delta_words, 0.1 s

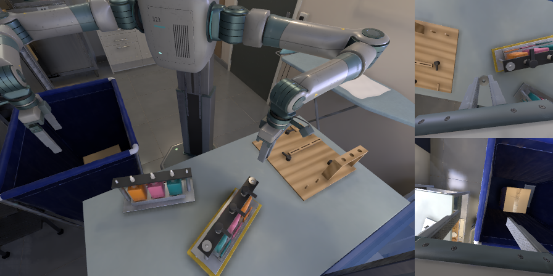R -596 559 504, 0 100 0, -46 0 89, 128. L 212 539 407, 0 100 1, -68 1 -74, 25. Base. Camera 789, 1 74 67, 100 -1 0

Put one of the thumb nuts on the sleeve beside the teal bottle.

R right 0 tipaway 0 L left 72 up 13 near 15 tipnear 1 ccw 2 close 5 B500500500
